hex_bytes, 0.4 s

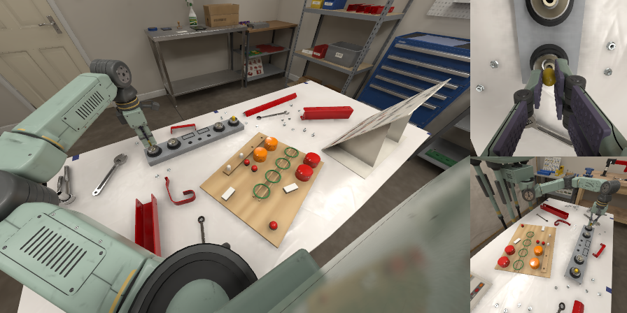R -339 412 460, 0 100 0, 53 0 -85, 13. Base. Head -29 48. Camera 505, 0 74 67, 100 0 0

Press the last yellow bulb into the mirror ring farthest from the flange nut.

7ED80484B800800800FFF800800800800800
